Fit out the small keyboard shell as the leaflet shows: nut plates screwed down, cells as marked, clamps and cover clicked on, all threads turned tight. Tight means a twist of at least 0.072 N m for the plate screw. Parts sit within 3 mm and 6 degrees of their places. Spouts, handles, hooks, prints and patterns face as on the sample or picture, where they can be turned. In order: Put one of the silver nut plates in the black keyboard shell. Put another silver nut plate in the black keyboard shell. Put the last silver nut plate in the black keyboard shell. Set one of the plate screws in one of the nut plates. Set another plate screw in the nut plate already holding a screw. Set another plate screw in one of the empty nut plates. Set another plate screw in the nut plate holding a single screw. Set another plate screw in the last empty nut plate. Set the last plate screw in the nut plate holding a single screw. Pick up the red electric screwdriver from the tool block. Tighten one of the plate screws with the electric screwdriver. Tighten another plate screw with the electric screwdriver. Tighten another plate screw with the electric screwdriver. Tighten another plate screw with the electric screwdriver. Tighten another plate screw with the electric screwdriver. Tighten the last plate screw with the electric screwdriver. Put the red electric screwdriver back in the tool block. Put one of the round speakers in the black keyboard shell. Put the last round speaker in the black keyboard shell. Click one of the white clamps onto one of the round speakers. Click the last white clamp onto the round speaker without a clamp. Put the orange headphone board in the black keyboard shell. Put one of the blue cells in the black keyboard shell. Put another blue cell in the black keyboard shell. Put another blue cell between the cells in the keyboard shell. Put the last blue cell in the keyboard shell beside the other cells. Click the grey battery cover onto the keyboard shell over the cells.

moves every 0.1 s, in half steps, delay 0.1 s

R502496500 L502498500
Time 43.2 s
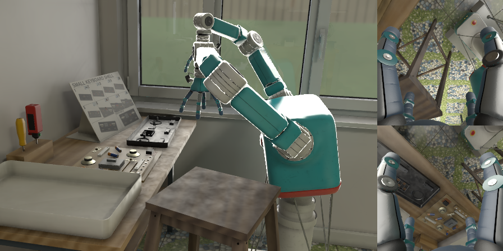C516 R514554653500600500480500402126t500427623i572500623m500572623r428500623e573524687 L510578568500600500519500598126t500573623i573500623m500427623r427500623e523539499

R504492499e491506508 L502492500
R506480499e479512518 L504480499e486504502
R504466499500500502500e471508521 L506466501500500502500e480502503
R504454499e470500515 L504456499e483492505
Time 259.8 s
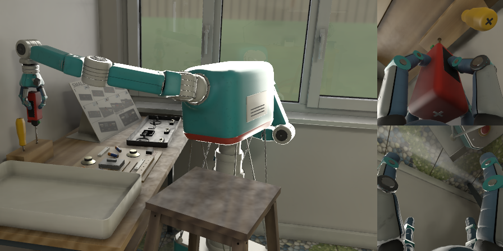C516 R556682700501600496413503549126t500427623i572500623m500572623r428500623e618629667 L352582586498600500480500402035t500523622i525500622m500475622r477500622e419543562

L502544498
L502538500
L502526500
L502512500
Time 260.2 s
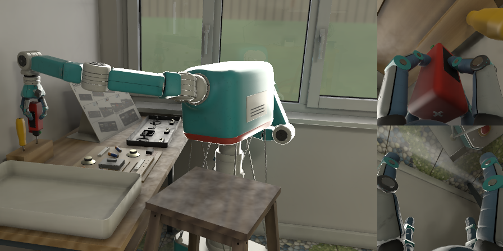C516 R556682700501600496413503549126t500427623i572500623m500572623r428500623e618629667 L352592586498600500480500402035t500523622i525500622m500475622r477500622e419547559

L502502500
hold
hold
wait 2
L502494502
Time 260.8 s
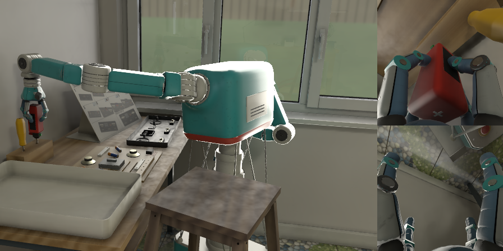C516 R556682700501600496413503549126t500427623i572500623m500572623r428500623e618629667 L352593586498600500480500402035t500523622i525500622m500475622r477500622e419548559

hold
hold
hold
L502496500t500480490i471500485m500529485r528500485
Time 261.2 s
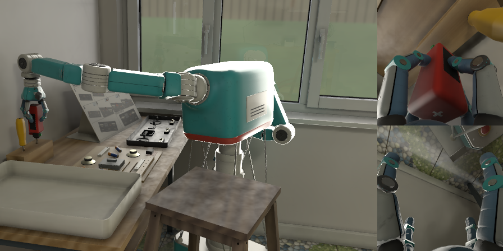C516 R556682700501600496413503549126t500427623i572500623m500572623r428500623e618629667 L352593586498600500480499402035t500523622i525500622m500475622r477500622e419548559

Lt500500499i499500500m500501500r501500500
Lt500501500i501500500m500499500r499500500
Lt500502500i502500500m500498500r498500500
Lt500503500i502500500m500498500r498500500
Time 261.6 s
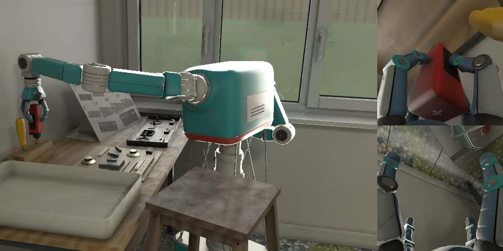C516 R556682700501600496413503549126t500427623i572500623m500572623r428500623e618629667 L352593586498600500480500402040t500526622i528500623m500472623r474500622e419548559

L500498500t500507500i506500500m500494500r493500500
Lt500507501i506500500m500494500r492500500
Lt500506501
hold
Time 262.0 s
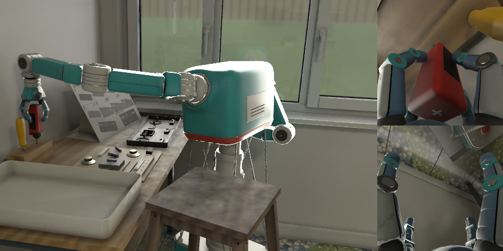C516 R556682700501600496413503549126t500427623i572500623m500572623r428500623e618629667 L352593586498600500480500402053t500533623i533500623m500466623r467500623e419548559

hold
hold
hold
hold
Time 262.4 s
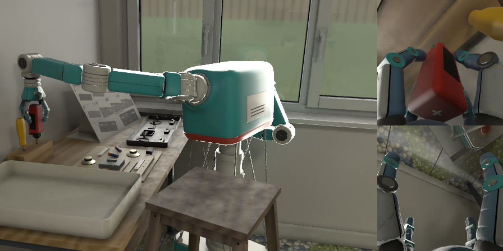C516 R556682700501600496413503549126t500427623i572500623m500572623r428500623e618629667 L352593586498600500480500402055t500534623i534500623m500466623r466500623e419548559

hold
hold
hold
L502484500
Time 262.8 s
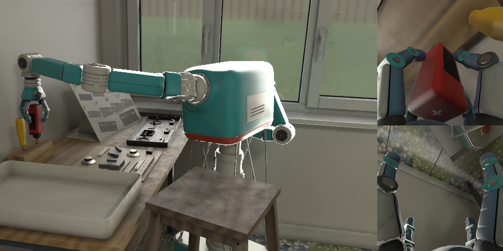C516 R556682700501600496413503549126t500427623i572500623m500572623r428500623e618629667 L352593586498600500480500402055t500534623i534500623m500466623r466500623e419548559

L502466500
L500446500
L500432500
L504422499
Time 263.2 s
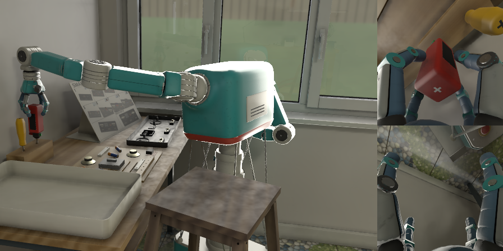C516 R556682700501600496413503549126t500427623i572500623m500572623r428500623e618629667 L352585586498600500480500402055t500534623i534500623m500466623r466500623e419546560

L513424496
L541452489500502498500
L568482482e530486418
L576502469499514496500e541490408
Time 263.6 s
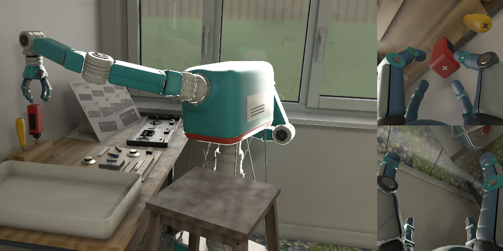C516 R556682700501600496413503549126t500427623i572500623m500572623r428500623e618629667 L358573585499600500480500402055t500534623i534500623m500465623r466500623e421540559

L569512456499536496500
L558518445502552498500
L548522437502560498500
L542522436502562500500
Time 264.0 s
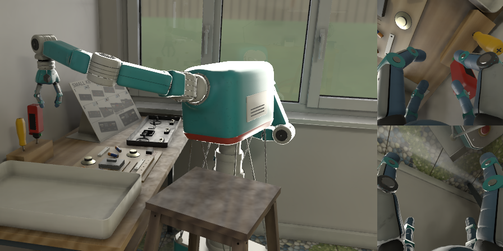C516 R556682700501600496413503549126t500427623i572500623m500572623r428500623e618629667 L372576575500600500453500412055t500534623i534500623m500465623r466500623e430538540

L540522438500564500500
L540520436500564500500
L540520436500564500500
L540520436500564500500
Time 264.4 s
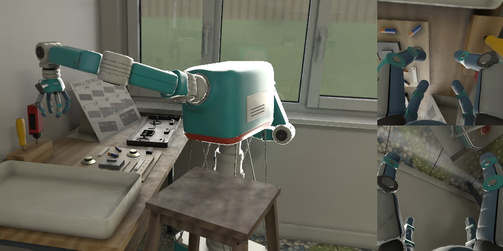C516 R556682700501600496413503549126t500427623i572500623m500572623r428500623e618629667 L380581561500600500418500443055t500534623i534500623m500465623r466500623e441536527

L540522436500564500500
L538522439500562500500
L538522439500564500500e552488473
L538524439500566500500
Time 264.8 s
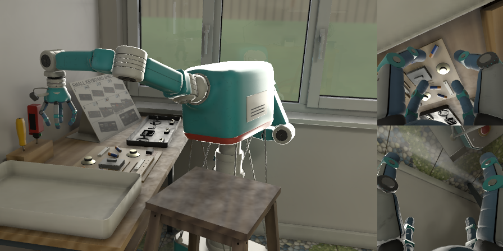C516 R556682700501600496413503549126t500427623i572500623m500572623r428500623e618629667 L389587548500600500401500487056t500534623i534500623m500465623r466500623e453531520

L536530441500566500500
L534538448500564500500
L527548457500562500500
L521546466500552500500
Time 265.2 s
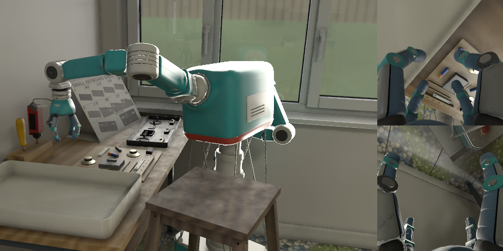C516 R556682700501600496413503549126t500427623i572500623m500572623r428500623e618629667 L397594536500600500406500535056t500534623i534500623m500465623r466500623e463529515

L514534477500538500500
L510518488500524500500
L503506495
hold
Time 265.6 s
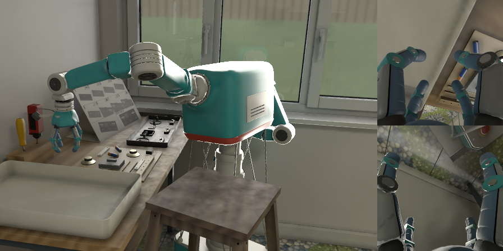C516 R556682700501600496413503549126t500427623i572500623m500572623r428500623e618629667 L399601532500600500418500557056t500534623i534500623m500465623r466500623e466528514

L500498500
hold
B497500500
B488500500
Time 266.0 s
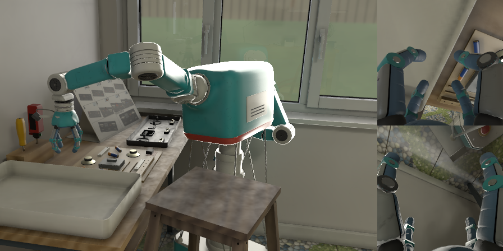C516 R556682700501600496413503549126t500427623i572500623m500572623r428500623e618629667 L399601531500600500418500557056t500534623i534500623m500465623r466500623e466528514

B476500500
B464500500
B454500500
B445500500
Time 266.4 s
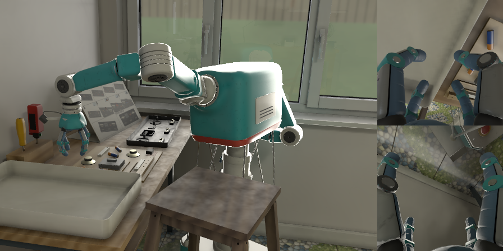C516 R566682693502600496413503549126t500427623i572500623m500572623r428500623e626629661 L409601524500600500418500557056t500534623i534500623m500465623r466500623e474528508

B440500500
B437500500
B438500499
B441500499
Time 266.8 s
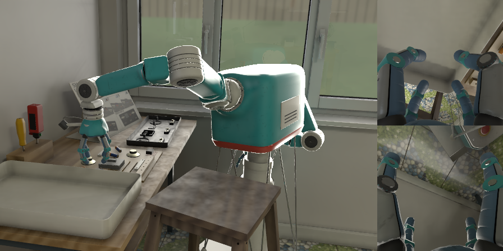C516 R589682675501600496413503549126t500427623i572500623m500572623r428500623e652629642 L433601506500600500418500557056t500534623i534500623m500465623r466500623e500528489

B448500499
B456500499
B467500499
B480500499
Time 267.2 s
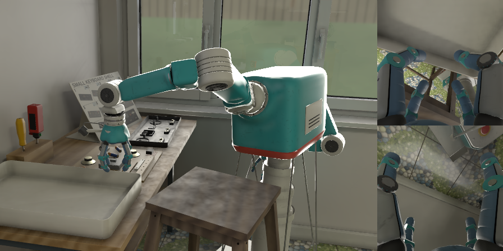C516 R605682663501600497413503549126t500427623i572500623m500572623r428500623e667629630 L448601494500600500418499557056t500534623i534500623m500465623r466500623e515528478

B493500497
B504500488
B514500473
L495500505 B522500457
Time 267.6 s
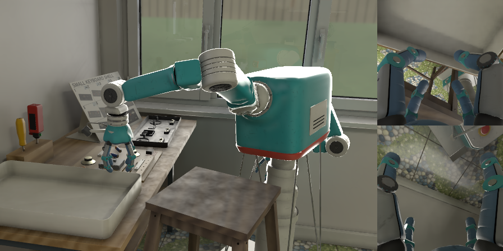C516 R606682663501600497414503551126t500427623i572500623m500572623r428500623e668629629 L446601497500600500419499559056t500534623i534500623m500465623r466500623e514528478

R500498500 B529500444
L498498502 B533499432
B535499426
L498498502 B535499425
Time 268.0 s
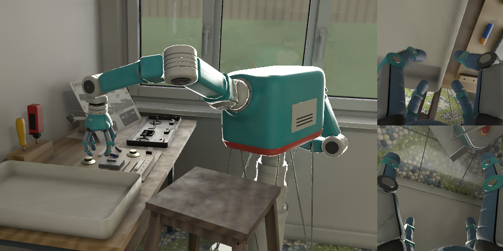C516 R608682669501600496423503563126t500427623i572500623m500572623r428500623e664629627 L424601531500600500429500571056t500534623i534500623m500465623r466500623e491528498

B533497431
B528497441
L502498498 B521496458
B513495481
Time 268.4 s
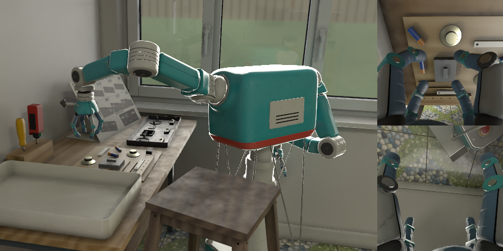C516 R612682673500600496436503577126t500427623i572500623m500572623r428500623e659629620 L405601574500600500444500583056t500534623i534500623m500465623r466500623e463529530

L503496495
L505496491
hold
L500498500
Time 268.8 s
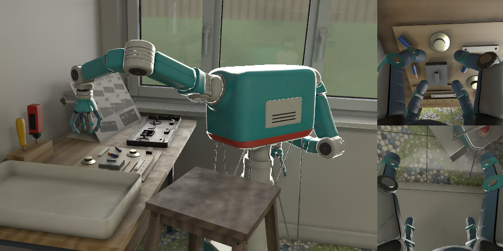C516 R612682674500600496438503578126t500427623i572500623m500572623r428500623e657629620 L403601578500600500446500584056t500534623i534500623m500465623r466500623e458528537

hold
R500498500
hold
hold
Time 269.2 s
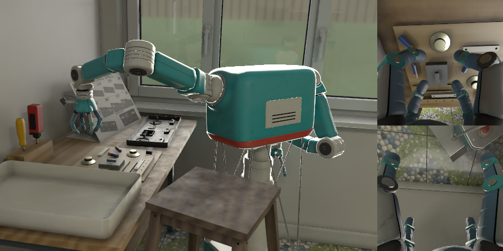C516 R612682675500600496438503578126t500427623i572500623m500572623r428500623e657629620 L403601577500600500446500584056t500534623i534500623m500465623r466500623e459528537

L518502509t500498500i498500500m500502500r502500500 B500500500
L540506519t500495500i495500500m500505500r504500500
L562510532t500496500
L576512540500498500500t500496499i494500499m500506499r505500499
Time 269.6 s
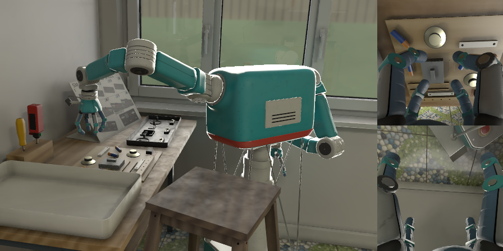C516 R612682675500600496438503578126t500427623i572500623m500572623r428500623e657629621 L409603581500600500446500584050t500531623i532500623m500468623r468500623e460528536

L585514546t500488496i483500494m500517494r516500495
L587516546t500498500i497500500m500503500r502500500e507498495
L587522546t500503502i504500502m500496502r497500502e500502498
L582530543t500506502r493500503e491502506
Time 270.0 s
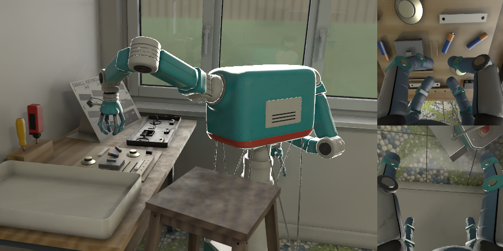C516 R612682675500600496438503578126t500427623i572500623m500572623r428500623e657629621 L427606590499600500445500583034t500525622i523500621m500477621r476500621e463526534

L574542538500498498500i505500501m500495501e480504516
L560548532
L540544521
L526532512
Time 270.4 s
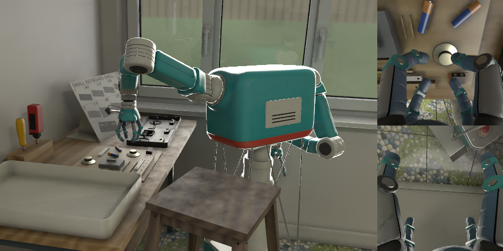C516 R612682675500600496438503578126t500427623i572500623m500572623r428500623e657629620 L442616598500600499444500583045t500529623i529500623m500471623r471500623e459527537

L513516506
hold
hold
hold
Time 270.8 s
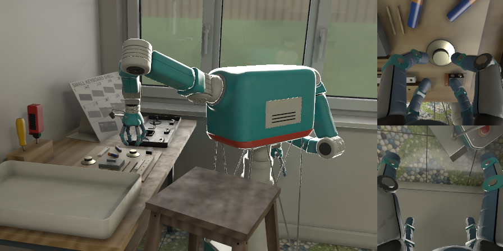C516 R612682675500600496438503578126t500427623i572500623m500572623r428500623e657629620 L444620599500600500444500583045t500529623i529500623m500471623r471500623e456528539

hold
hold
L498498498
hold
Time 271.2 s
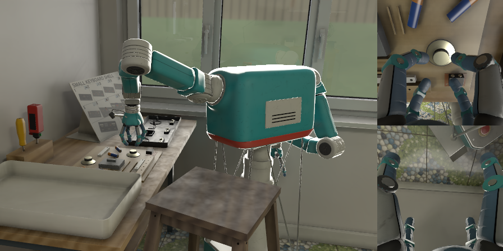C516 R612682675500600496438503578126t500427623i572500623m500572623r428500623e657629620 L444619599500600500444500583045t500529623i529500623m500471623r471500623e456528539

hold
L500498500
hold
L500502500
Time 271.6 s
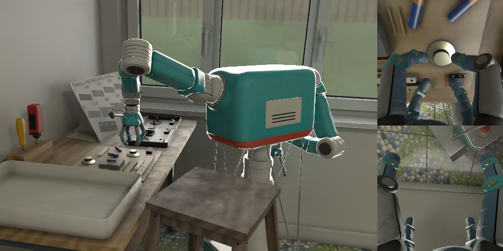C516 R612682675500600496438503578126t500427623i572500623m500572623r428500623e657629620 L443620599500600500444500583045t500529623i529500623m500471623r471500623e456528539

L500516502
L498530502
L498534502
L500530500
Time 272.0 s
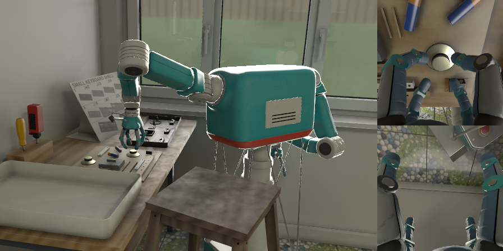C516 R612682675500600496438503578126t500427623i572500623m500572623r428500623e657629620 L443624599500600500444500583046t500529623i529500623m500471623r471500623e454529541

L500526500
L500522500
L502512500
L502502500
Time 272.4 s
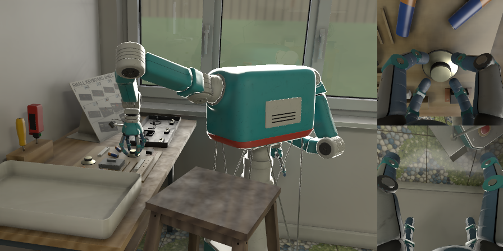C516 R612682675500600496438503578126t500427623i572500623m500572623r428500623e657629620 L443630599500600500444500583046t500529623i529500623m500471623r471500623e451531544

hold
hold
Lt500496500i496500500m500504500r504500500
Lt500495500i495500500m500505500r505500500
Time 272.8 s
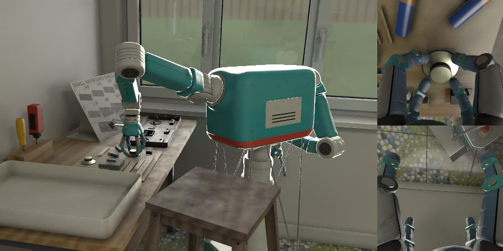C516 R612682675500600496438503578126t500427623i572500623m500572623r428500623e657629620 L443630599500600500444500583044t500528623i529500623m500471623r471500623e450531544

Lt500495500i495500500m500505500r505500500
Lt500495500i495500500m500505500r505500500
Lt500495500i495500500m500505500r505500500
Lt500495500i495500500m500505500r505500500
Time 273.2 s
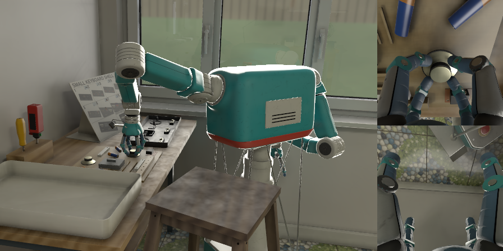C516 R612682675500600496438503578126t500427623i572500623m500572623r428500623e657629620 L443630599500600500444500583033t500523623i524500623m500476623r476500623e450531544

Lt500497500i500500499m500505500r501500500
Lt500496498i492500497m500507497r508500497
Lt500495497i491500496m500509496r510500496
hold
Lr508500497
Lt500495498
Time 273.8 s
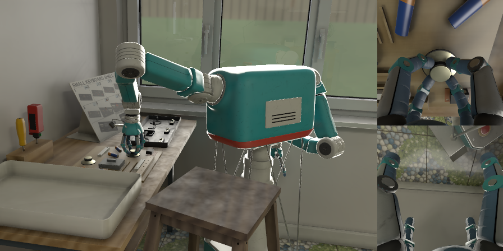C516 R612682675500600496438503578126t500427623i572500623m500572623r428500623e657629620 L443630600500600500444500583027t500520623i520500622m500480622r480500623e451531544

hold
L500498500
L498488500
L498474500
L501452506
L501442520t500493497i491500497m500509496r509500496
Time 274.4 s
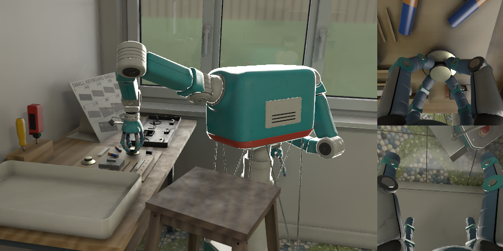C516 R612682675500600496438503578126t500427623i572500623m500572623r428500623e657629620 L443625600500600500444500583026t500520623i520500622m500481622r480500623e453530542

L505458550500498500500i490500496m500510496r511500495
L506482582500496500500t500492497i489500496m500511495r512500495
L506498596500496500500t500491496i487500494m500512494r513500494
L509502598500496500500t500490496i486500494m500514494r514500494
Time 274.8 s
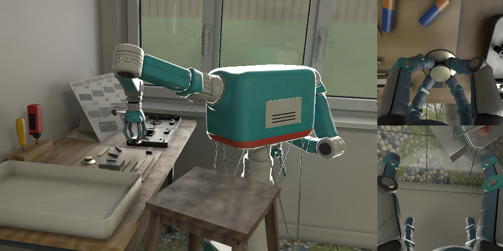C516 R612682675500600496438503578126t500427623i572500623m500572623r428500623e657629620 L444619613500600500443500582026t500520623i520500622m500481622r480500622e448532547

L511504598500496500500t500489495i485500493m500515493r515500493
L508504596502496500500i484500492m500516492r517500492e454542589
L508504592502496500500t500488494i483500491m500517491r518500491e464532585
L506502582500496500500t500487493i482500490m500518490r519500490
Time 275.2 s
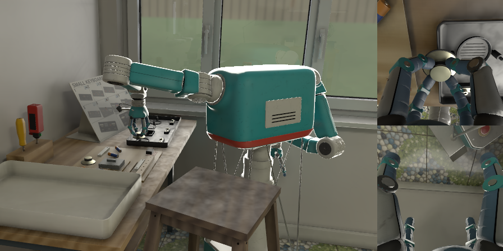C516 R612682675500600496438503578126t500427623i572500623m500572623r428500623e657629620 L446621634500600500440500580025t500519623i519500622m500481622r481500622e436542564

L505502562t500486493i481500490m500519490r520500490
L503502542500498502500i480500490m500520489r521500489
L503500520502498502500t500485492i479500489m500521488r522500488
Lt500484491i478500488m500522487r523500487
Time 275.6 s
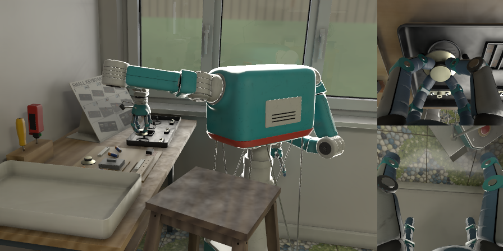C516 R612682675500600496438503578126t500427623i572500623m500572623r428500623e657628620 L447622646500600500438500579024t500519622i519500622m500482622r481500622e432548578

Lt500483491i477500487m500523486r524500486
Lt500482490i476500486m500525485r525500485
L500500500i475500485m500526484r526500484
L500516502t500481489i474500484m500526483r527500484
